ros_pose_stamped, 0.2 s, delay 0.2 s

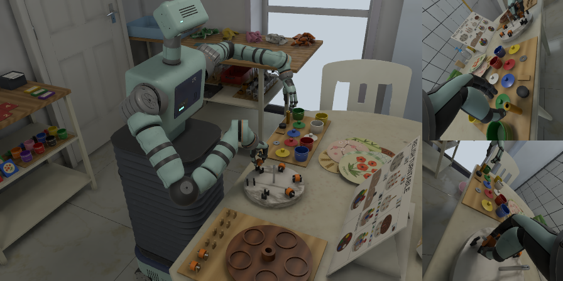R 390 24 825, 0 -1 -100, 49 87 -1, 12, tips 13 22 104, 13 55 105, 5 38 53. L 359 452 860, 0 0 -100, -79 62 0, 32, tips 13 -18 104, 20 -62 105, 5 -62 105. Base. Camera 819 -1021 1637, -44 72 -53, 87 48 -7
right_pose: {position: {x: 0.3896, y: 0.0237, z: 0.8245}, orientation: {x: -0.251, y: -0.968, z: 0.005, w: 0.000}}
right_gripper: {position: 0.0119}
right_thumb: {thumb_x: 0.0128, thumb_y: 0.0215, thumb_z: 0.1044}
right_index: {index_x: 0.0126, index_y: 0.0545, index_z: 0.1052}
right_middle: {middle_x: 0.0053, middle_y: 0.0375, middle_z: 0.0529}
left_pose: {position: {x: 0.3587, y: 0.4520, z: 0.8599}, orientation: {x: 0.438, y: -0.899, z: 0.000, w: 0.001}}
left_gripper: {position: 0.0317}
left_thumb: {thumb_x: 0.0128, thumb_y: -0.0175, thumb_z: 0.1041}
left_index: {index_x: 0.0199, index_y: -0.0617, index_z: 0.1050}
left_middle: {middle_x: 0.0055, middle_y: -0.0619, middle_z: 0.1053}
base: {forward: 0.0000, left: 0.0000, turn_left: 0.000}

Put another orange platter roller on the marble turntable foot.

right_pose: {position: {x: 0.3895, y: 0.0272, z: 0.8181}, orientation: {x: -0.254, y: -0.967, z: 0.003, w: 0.001}}
right_gripper: {position: 0.0000}
right_thumb: {thumb_x: 0.0137, thumb_y: 0.0322, thumb_z: 0.1019}
right_index: {index_x: 0.0148, index_y: 0.0438, index_z: 0.1021}
right_middle: {middle_x: 0.0052, middle_y: 0.0370, middle_z: 0.0536}
left_pose: {position: {x: 0.3586, y: 0.4514, z: 0.8603}, orientation: {x: 0.438, y: -0.899, z: 0.000, w: 0.001}}
left_gripper: {position: 0.0319}
left_thumb: {thumb_x: 0.0129, thumb_y: -0.0176, thumb_z: 0.1042}
left_index: {index_x: 0.0199, index_y: -0.0611, index_z: 0.1049}
left_middle: {middle_x: 0.0055, middle_y: -0.0621, middle_z: 0.1054}
base: {forward: -0.0001, left: 0.0001, turn_left: 0.000}
